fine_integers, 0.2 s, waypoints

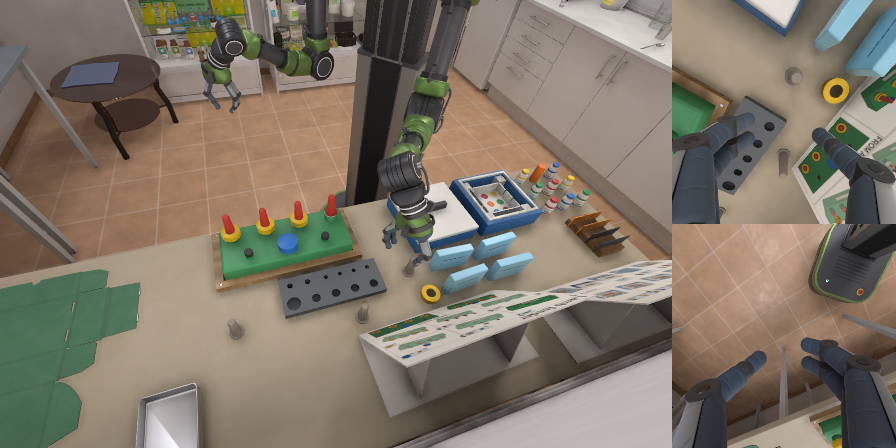R 397 -390 212, 0 0 -100, -37 93 0, 37, tips 0 -28 146, 12 27 147, -12 26 147. L 584 371 150, 0 0 -100, 25 97 0, 62, tips 0 40 146, 12 -40 147, -12 -40 147. Base. Camera 1076 426 814, -56 -29 -78, -51 86 4
39659,-39030,21221,-5966,30844,6,3733,0,-2798,14562,1151,2662,14675,-1151,2628,14696,58450,37061,14957,4008,31136,-67,6245,0,4001,14574,1152,-3951,14669,-1152,-3956,14658,0,0,0

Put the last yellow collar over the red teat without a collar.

39649,-39032,21226,-5967,30844,-10,3759,0,-2886,14560,1152,2708,14683,-1151,2618,14702,58155,43645,13629,1629,31364,-68,6281,0,4027,14576,1151,-3986,14672,-1151,-3990,14661,6,10,6
